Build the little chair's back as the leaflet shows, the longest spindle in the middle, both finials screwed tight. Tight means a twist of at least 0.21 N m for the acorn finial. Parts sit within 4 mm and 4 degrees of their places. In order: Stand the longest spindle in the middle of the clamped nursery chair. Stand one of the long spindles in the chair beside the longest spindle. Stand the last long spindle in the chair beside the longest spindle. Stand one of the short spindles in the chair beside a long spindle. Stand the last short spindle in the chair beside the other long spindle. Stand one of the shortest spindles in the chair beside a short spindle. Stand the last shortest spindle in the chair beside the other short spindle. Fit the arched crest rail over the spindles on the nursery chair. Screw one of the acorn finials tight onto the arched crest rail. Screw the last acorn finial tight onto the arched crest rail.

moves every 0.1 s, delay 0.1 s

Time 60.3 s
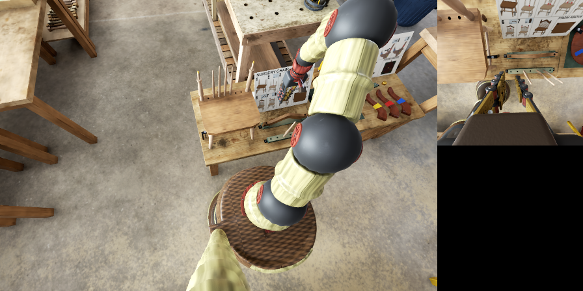C569 R587713400499600500597501524024e567566333

R549516490
R549516491
R549516491
R549517491
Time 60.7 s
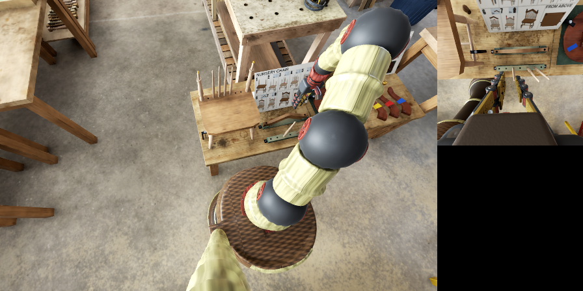C569 R609721396499600500597501524024e579573334

R548518491
R543520491
R536520493
R522516495
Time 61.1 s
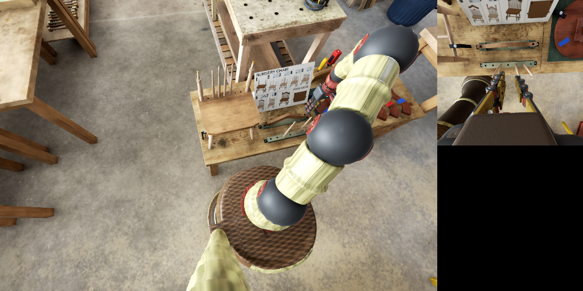C569 R629729393499600500597501524024e592582334

R510511498
R502505499
hold
hold
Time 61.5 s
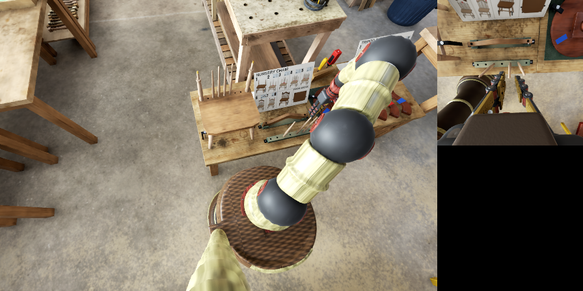C569 R635736392499600500597501524024e596588335

hold
hold
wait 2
R497497499
hold
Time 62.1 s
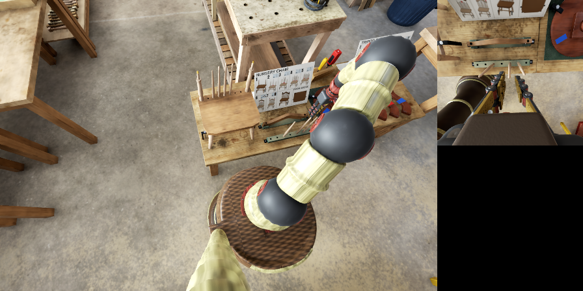C569 R636736392500600500597500524024e596588335

hold
hold
R499504498
R499511498
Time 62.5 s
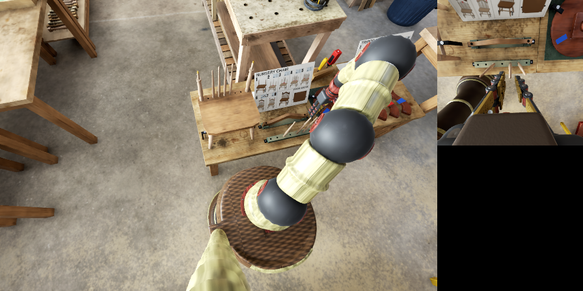C569 R635735392500600500597500524024e596587335

R498522498
R499527499
R498524499
R499515499
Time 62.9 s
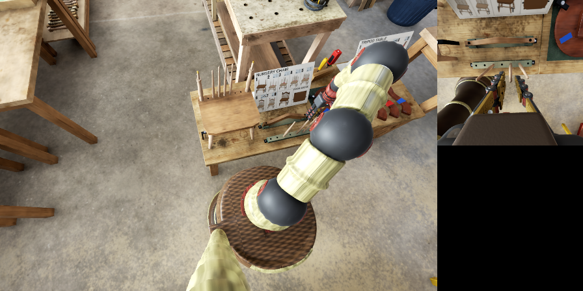C569 R635744392500600500597501524024e597594338

R499506499
hold
hold
R500498499500500500484
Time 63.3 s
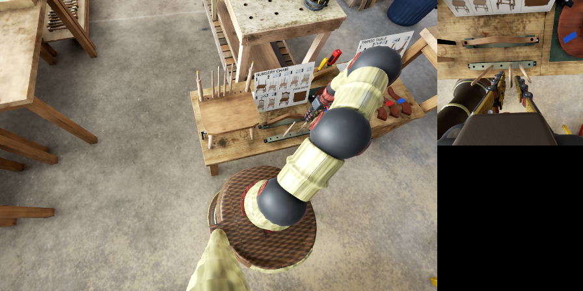C569 R635749392500600500597500524024e598597338

hold
hold
hold
hold
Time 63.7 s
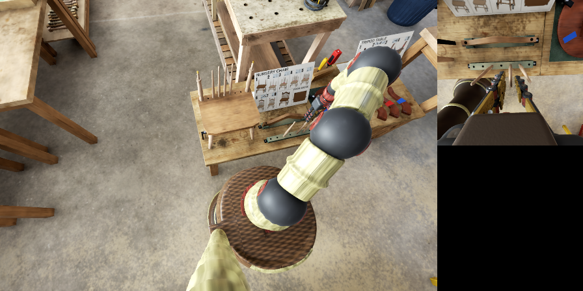C569 R635749392500600500597500524020e598597339

hold
R499498498501500500497
hold
R499498499
